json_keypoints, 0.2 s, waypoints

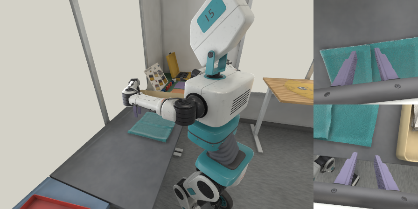R 361 -127 132, 24 19 -95, 46 -89 -6, 41. L 589 157 78, -3 5 -100, 44 -90 -6, 44. Base. Camera -271 631 676, 69 -54 -47, -64 -77 -6
{"right": {"points": [332.5, -150.5, 246.3, 347.3, -100.3, 134.1, 375.2, -154.6, 130.2]}, "left": {"points": [591.9, 150.0, 197.5, 602.6, 128.0, 75.7, 574.6, 185.0, 79.6]}, "base": [0.0, 0.0, 0.000]}

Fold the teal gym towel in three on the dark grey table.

{"right": {"points": [332.6, -150.5, 246.3, 347.4, -100.2, 134.1, 375.3, -154.5, 130.2]}, "left": {"points": [585.9, 146.1, 169.6, 596.5, 124.2, 47.9, 568.5, 181.2, 51.8]}, "base": [-0.1, 0.1, 0.000]}
